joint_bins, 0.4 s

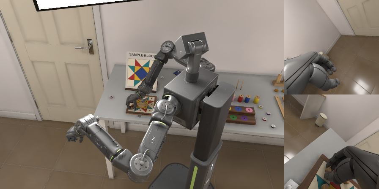R joints 94 18 -128 111 31 -47 96, 459 12 31, 0 0 -100, 86 51 0, 10, tips 13 27 104, 20 49 106, 5 50 105, -9 33 55, -18 33 50. L joints 107 114 -92 118 80 -69 17, 360 520 247, 1 0 -100, -98 -21 -1, 17, tips 13 -25 104, 20 -54 105, 5 -54 105, -8 -33 56, -18 -33 50. Torso joints 770. Base. Camera -379 920 1200, 48 -59 -65, -78 -63 -1

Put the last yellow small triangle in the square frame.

128 128 128 128 128 128 128 0 128 127 128 128 128 128 128 122 128 128 128 128 128 128 128 128 128 128 128 128 128 128 54 128 128 128 128 128 128 128 128 128 128 128 128 128 128 128 128 128 128 128
